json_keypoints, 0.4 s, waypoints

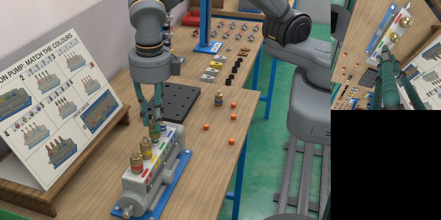R 483 246 964, 0 0 -100, 27 96 0, 26. Base. Camera 182 950 1512, 30 -78 -56, -94 -34 -3
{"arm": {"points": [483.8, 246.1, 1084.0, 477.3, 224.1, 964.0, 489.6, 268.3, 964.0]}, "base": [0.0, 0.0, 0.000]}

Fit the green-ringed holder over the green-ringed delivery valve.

{"arm": {"points": [483.7, 246.0, 1066.4, 478.4, 228.0, 946.4, 488.5, 264.5, 946.5]}}
